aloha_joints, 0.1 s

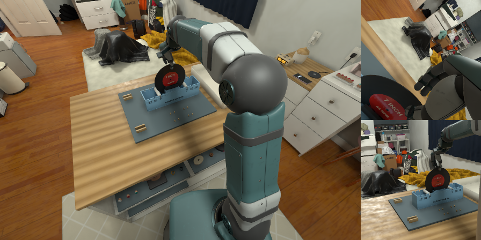R joints -17 21 81 35 -14, 672 197 233, 15 -10 -98, 88 47 8, 31, tips 15 24 124, 21 70 125, 4 70 125. Torso joints 476. Base. Camera 16 170 628, 62 -3 -78, -4 -100 0
[-0.300, 0.364, 1.419, 0.612, -0.237, 0.32, 0.015, 0.024, 0.124, 0.021, 0.070, 0.125, 0.004, 0.070, 0.125, 0.476, 0.000, 0.000, 0.000]

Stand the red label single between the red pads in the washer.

[-0.299, 0.343, 1.349, 0.713, -0.229, 0.65, 0.015, 0.008, 0.124, 0.021, 0.085, 0.125, 0.005, 0.086, 0.125, 0.476, 0.000, 0.000, 0.000]
